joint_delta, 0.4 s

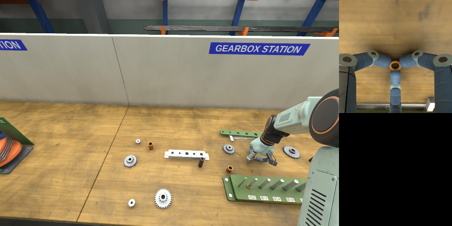R joints 24 33 99 5 41 -88, 450 -206 -1, -1 0 -100, 50 87 0, 16, tips 0 -17 132, 14 8 132, -14 8 132. Torso joints 250. Base. Camera 58 215 645, 75 4 -66, 6 -100 0

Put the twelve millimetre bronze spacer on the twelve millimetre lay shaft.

R504450527498523499484t500504498i495497497m505497497 B500500500
